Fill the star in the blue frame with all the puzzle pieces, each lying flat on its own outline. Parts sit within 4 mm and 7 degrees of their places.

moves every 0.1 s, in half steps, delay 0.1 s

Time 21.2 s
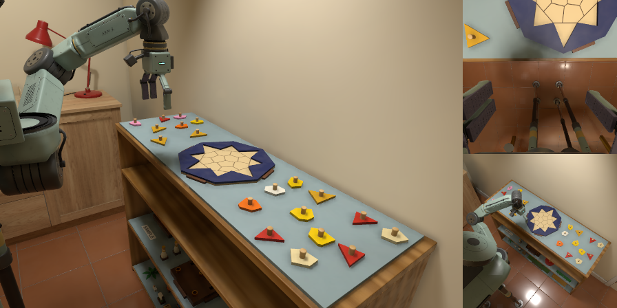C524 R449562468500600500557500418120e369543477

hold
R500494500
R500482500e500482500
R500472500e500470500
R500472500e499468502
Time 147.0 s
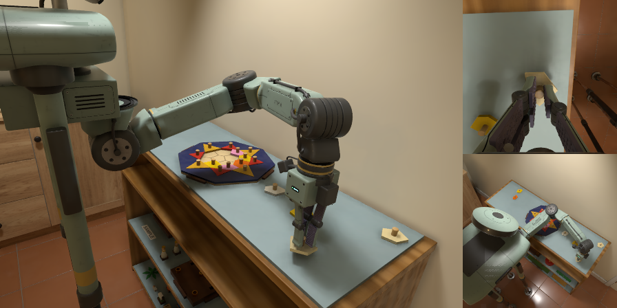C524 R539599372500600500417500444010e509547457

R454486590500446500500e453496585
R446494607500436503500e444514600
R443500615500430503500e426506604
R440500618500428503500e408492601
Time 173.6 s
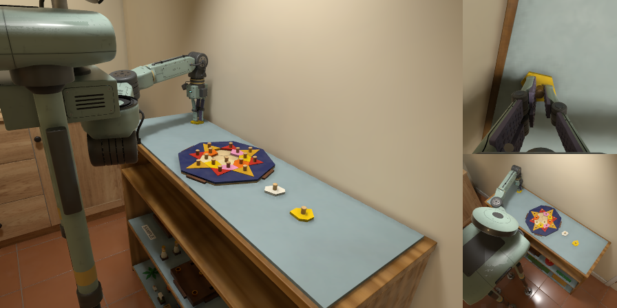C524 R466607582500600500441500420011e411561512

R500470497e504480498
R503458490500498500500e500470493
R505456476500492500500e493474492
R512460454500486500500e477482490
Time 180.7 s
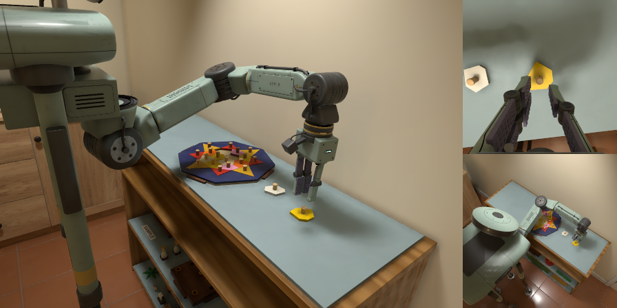C524 R550595408500600500543500410026e496546479

hold
R500516500
R500534500
R500546500
R500546500
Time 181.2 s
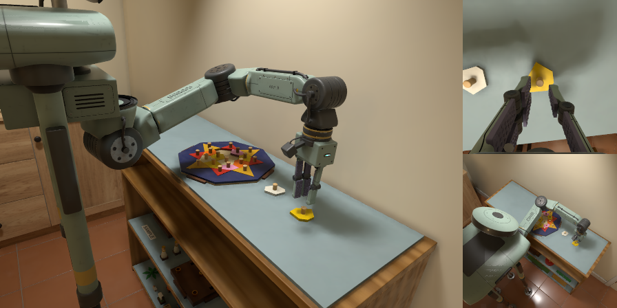C524 R550599408500600500543500410026e496548480

R500534500
R500520500500500500474e499502502
R500510500
R500504500
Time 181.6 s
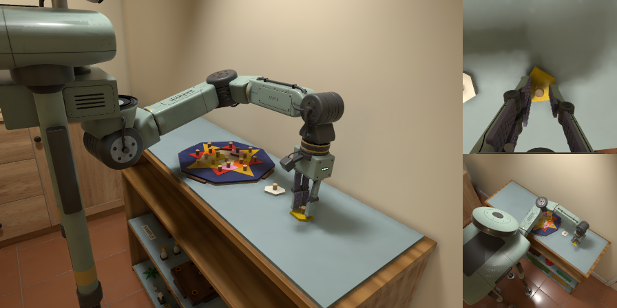C524 R550606408500600500543500410026e497551481

hold
hold
hold
hold
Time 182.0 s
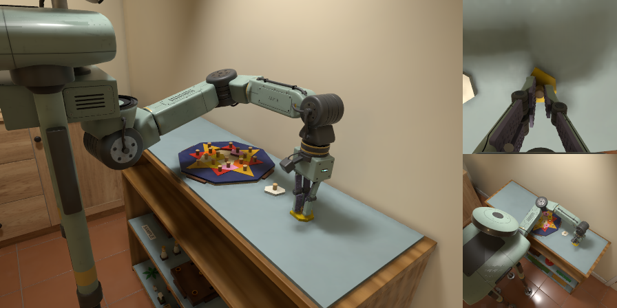C524 R550607408500600500543500410011e497551481

hold
R500486500
R499470502
R494458511
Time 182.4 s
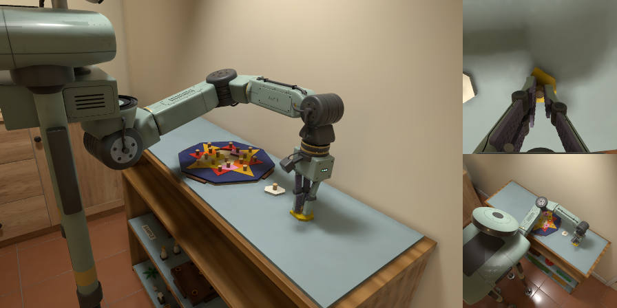C524 R550606408500600500543500410011e497551481

R489454522
R477462540500502500500
R464472560e449488547
R453484582500502500500e430494562
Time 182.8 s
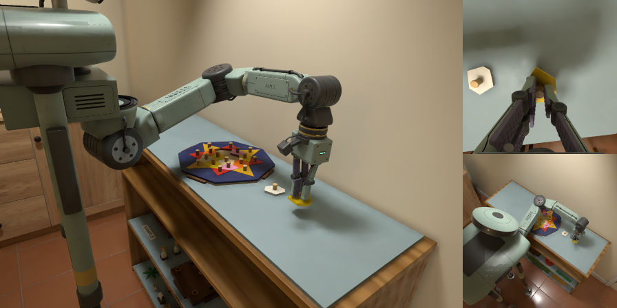C524 R547597413500600500543500410011e493548484

R443494598500502500500e415506571
R440500605e407516572
R438502604500502503500e406518564
R438500604500504503500e404520557
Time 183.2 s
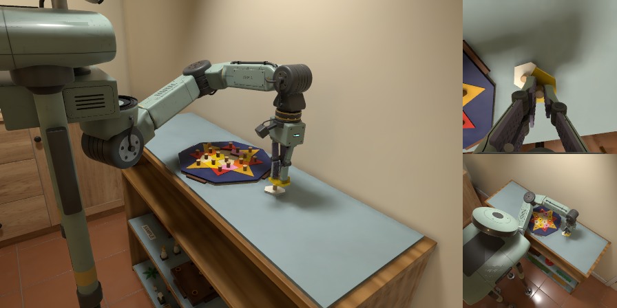C524 R538595430501600500542499409011e475548498

R439500607e398522551
R441500604502502501500e398520541
R440502602502502501500e387496527
R438500604e384494520
